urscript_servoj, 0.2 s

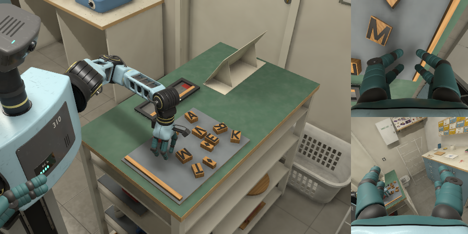R joints 27 53 42 128 -70 82 -70, 368 -274 551, 66 74 -10, 68 -65 -34, 112, tips 19 -66 131, 19 66 131, -19 66 131, -19 -66 131. L joints -38 58 26 137 -113 95 -66, 286 329 84, -1 -12 -99, -6 -99 12, 24, tips 18 20 131, 19 -20 131, -19 -20 131, -19 20 131. Torso joints 782. Base. Camera 659 -486 1032, -28 70 -66, 93 37 0
servoj([0.4748, 0.9213, 0.7273, 2.2322, -1.2164, 1.4324, -1.2301]) # right
rq_move(0) # right
set_thumb([0.019, -0.066, 0.131]) # right
set_index([0.019, 0.066, 0.131]) # right
set_middle([-0.019, 0.066, 0.131]) # right
set_ring([-0.019, -0.066, 0.131]) # right
servoj([-0.6628, 1.0041, 0.4527, 2.3921, -1.9654, 1.6528, -1.1444]) # left
rq_move(200) # left
set_thumb([0.018, 0.020, 0.131]) # left
set_index([0.019, -0.020, 0.131]) # left
set_middle([-0.019, -0.020, 0.131]) # left
set_ring([-0.019, 0.020, 0.131]) # left
set_torso([0.782])
set_base([0.000, 0.000, 0.0000])

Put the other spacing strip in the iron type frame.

servoj([0.4781, 0.9243, 0.7258, 2.2300, -1.2139, 1.4315, -1.2292]) # right
servoj([-0.2080, 1.1323, -0.1161, 2.3964, -1.9935, 1.6055, -1.0950]) # left
rq_move(201) # left
set_ring([-0.019, 0.019, 0.131]) # left
set_torso([0.781])
set_base([0.000, 0.000, -0.0001])
